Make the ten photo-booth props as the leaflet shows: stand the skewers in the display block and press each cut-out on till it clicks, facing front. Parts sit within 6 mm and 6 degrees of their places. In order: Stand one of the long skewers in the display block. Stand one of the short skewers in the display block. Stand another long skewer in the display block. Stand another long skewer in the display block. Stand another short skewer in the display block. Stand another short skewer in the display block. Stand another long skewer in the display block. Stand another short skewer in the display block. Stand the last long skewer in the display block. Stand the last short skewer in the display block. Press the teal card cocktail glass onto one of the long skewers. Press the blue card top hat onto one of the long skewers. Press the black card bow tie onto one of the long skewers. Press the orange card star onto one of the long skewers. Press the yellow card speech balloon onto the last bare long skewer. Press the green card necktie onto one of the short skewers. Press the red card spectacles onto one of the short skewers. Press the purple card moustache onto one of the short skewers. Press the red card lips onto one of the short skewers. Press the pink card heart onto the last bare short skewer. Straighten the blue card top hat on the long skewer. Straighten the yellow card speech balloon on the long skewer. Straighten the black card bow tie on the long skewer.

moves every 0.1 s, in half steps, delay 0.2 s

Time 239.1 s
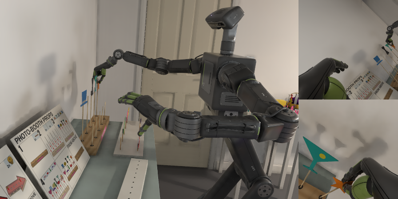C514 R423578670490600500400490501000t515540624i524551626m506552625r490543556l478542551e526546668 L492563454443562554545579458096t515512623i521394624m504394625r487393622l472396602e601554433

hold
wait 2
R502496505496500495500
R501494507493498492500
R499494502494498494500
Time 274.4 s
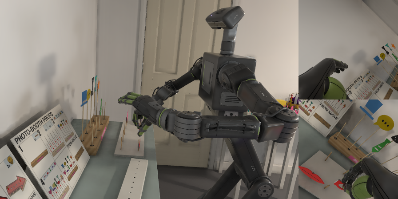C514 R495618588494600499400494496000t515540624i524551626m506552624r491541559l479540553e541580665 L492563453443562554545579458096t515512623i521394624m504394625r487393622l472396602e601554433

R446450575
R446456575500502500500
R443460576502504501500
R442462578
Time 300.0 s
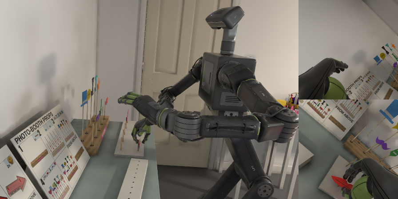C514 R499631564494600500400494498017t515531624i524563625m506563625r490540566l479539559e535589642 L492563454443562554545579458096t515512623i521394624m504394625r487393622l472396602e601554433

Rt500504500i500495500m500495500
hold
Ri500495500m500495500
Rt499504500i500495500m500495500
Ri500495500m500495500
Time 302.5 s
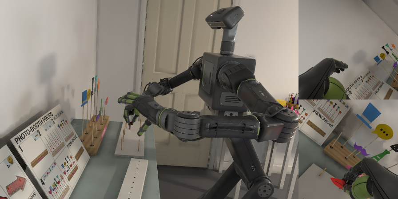C514 R482612583493600499400493499000t515539624i524551625m505552625r490541557l479540552e532576658 L492563454443562554545579458096t515512623i521394624m504394625r487393622l472396602e601554433

R440460574499502502500t501513495m500495498r500502499l500501499e505458537
R440458574
R438458573
R438460573499502502500
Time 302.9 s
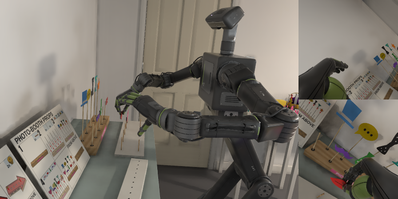C514 R468603598493600499400493500000t515539624i524551625m505552625r490542556l478541551e533567667 L492563454443562554545579458096t515512623i521394624m504394625r487393622l472396602e601554433

R440460574
R440460574
R441462573501502503500
R445466568
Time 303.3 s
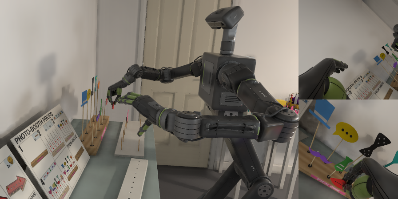C514 R456596612492600499400492501000t515540624i524551625m506552626r490543556l478542551e534560672 L492563454443562554545579458096t515512623i521394624m504394625r487393622l472396602e601554433

R452470560
R465476545
R478484529499502502500
R490490515
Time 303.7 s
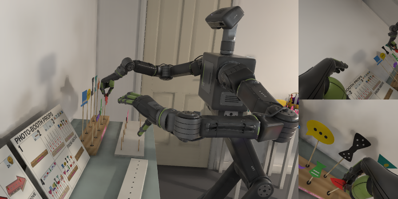C514 R443588627491600499400491502000t515540624i524551625m506552626r490543556l478542551e532556672 L492563454443562554545579458096t515512623i521394624m504394625r487393622l472396602e601554433

hold
hold
hold
R504512500501500503500
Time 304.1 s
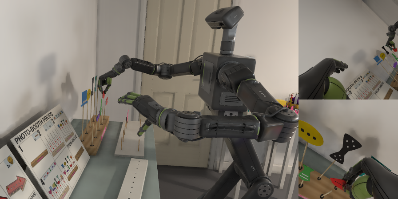C514 R438585632491600499400491503000t515540624i524551625m506552626r490543556l478542551e532555672 L492563454443562554545579458096t515512623i521394624m504394625r487393622l472396602e601554433

R505524498500500504500
R508532498500500504500e511512506
R507532499e509508505
R504528500499500502500
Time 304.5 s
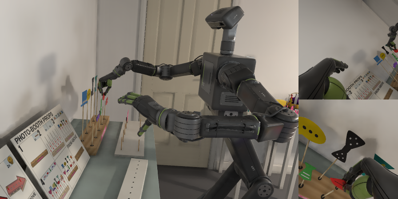C514 R438589632489599499401489503000t515540624i524551625m506552626r490543556l478542551e533556672 L492563454443562554545579458096t515512623i521394624m504394625r487393622l472396602e601554433

R502522501499500502500
R502512501
hold
hold
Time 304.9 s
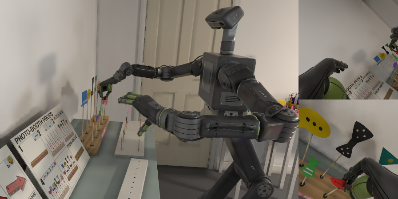C514 R439595632487599499401487503000t515540624i524551625m506552626r490543556l478542551e534558673 L492563454443562554545579458096t515512623i521394624m504394625r487393622l472396602e601554433

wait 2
R502506501
R503512499
R503516499
R502516501
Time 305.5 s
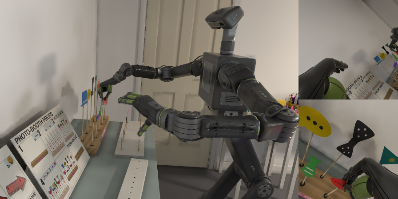C514 R439596631487599499401487503000t515540624i524551625m506552626r490543556l478542551e534559673 L492563454443562554545579458096t515512623i521394624m504394625r487393622l472396602e601554433

R502516501
R504514502t502512496i498494498m500493497
hold
R501502503
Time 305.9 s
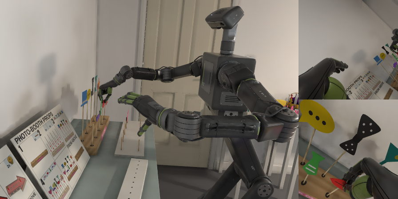C514 R439600631487599499401487503000t514540624i524551625m506552626r490543556l478542551e535560673 L492563454443562554545579458096t515512623i521394624m504394625r487393622l472396602e601554433

hold
R502498501
hold
R503502504
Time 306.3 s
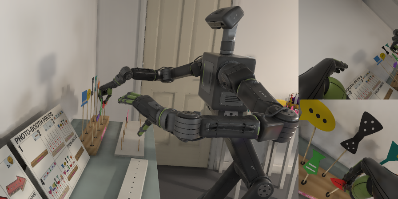C514 R439601631487599499401487503000t515539624i524551626m506551626r490543556l478542551e535561672 L492563454443562554545579458096t515512623i521394624m504394625r487393622l472396602e601554433

R501506503
R501510503
R501510503
R501510503
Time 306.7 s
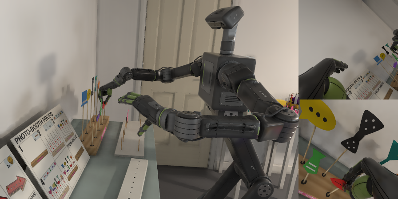C514 R438602631487599499401487503000t515539624i524551626m506551626r490543556l478542551e535561672 L492563454443562554545579458096t515512623i521394624m504394625r487393622l472396602e601554433

R501510503
hold
R502496501
hold
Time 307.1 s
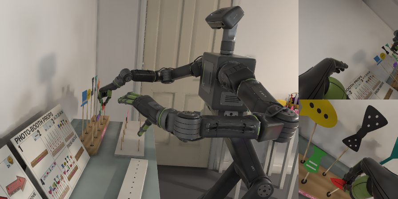C514 R438604631487599499401487503000t515539624i524551626m506551626r490543556l478542551e535562672 L492563454443562554545579458096t515512623i521394624m504394625r487393622l472396602e601554433

R501498503
hold
hold
hold
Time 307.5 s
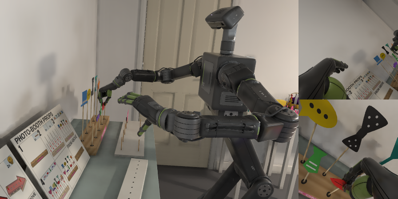C514 R438603631487599499401487503000t515539624i524551626m506551626r490543556l478542551e535562672 L492563454443562554545579458096t515512623i521394624m504394625r487393622l472396602e601554433

R502496505495498497500
R498494508490498493500
hold
R502498501496500498500
R504500502
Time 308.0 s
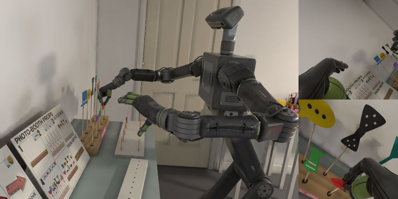C514 R438603632489599496401489502000t515539624i524551626m506551626r490543556l478542551e535561672 L492563454443562554545579458096t515512623i521394624m504394625r487393622l472396602e601554433

R504502502
hold
hold
hold
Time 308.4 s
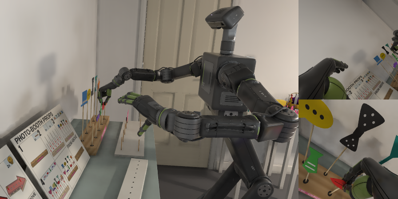C514 R438603632491599494400491502000t515539624i524551626m506551626r490543556l478542551e535561672 L492563454443562554545579458096t515512623i521394624m504394625r487393622l472396602e601554433

R501500503t501507498i499497499m500498499
Rt500499500i500499500m500499500
Rt500498500i500502500m500502500
Rt500496500i500504500m500504500
Rt500491500i500512500m500512500r500499502l500499501
Ri500513500r500496504l501497503
Rt500496500i500507500m500507500r500499505l501498505
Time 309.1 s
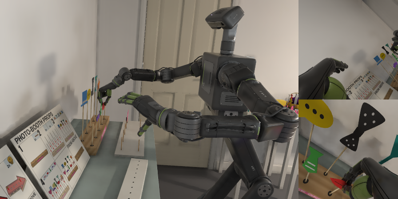C514 R438604632491599494400491502001t515537624i524553626m506553626r490543556l478542551e535561672 L492563454443562554545579458096t515512623i521394624m504394625r487393622l472396602e601554433

Rr500499503
Rr500501505l500500502
Rt500501500l500500502
R502488501
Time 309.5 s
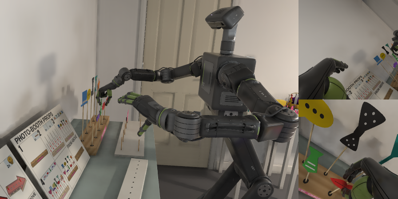C514 R438604632491599494400491502019t515530624i524564626m507563626r490541560l479539555e535561672 L492563454443562554545579458096t515512623i521394624m504394625r487393622l472396602e601554433

R502474501r500500502l500500502
R505460503
R513454505r500499501l500500502
R528462508r500499501
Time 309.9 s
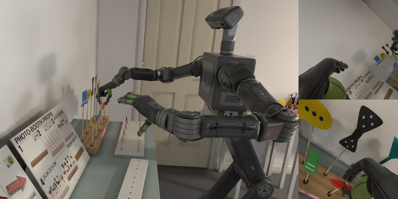C514 R438601632491599494400491502017t515531624i524563626m507563626r490541564l478539557e534561672 L492563454443562554545579458096t515512623i521394624m504394625r487393622l472396602e601554433

R547484514503498499500l501500501
R567502520504498497500
R580510525504498497500
R588518527504498497500
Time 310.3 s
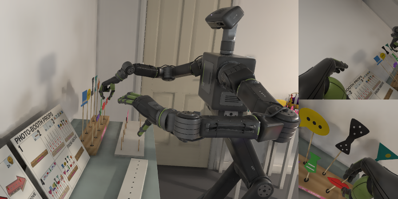C514 R442594633491599494400491502017t515531624i524563626m507563626r490540566l478539559e538558677 L492563453443562554545579458096t515512623i521394624m504394625r487393622l472396602e601554433

R591522526504498497500
R585526523504496497500
R575528520
R557526517501498498500
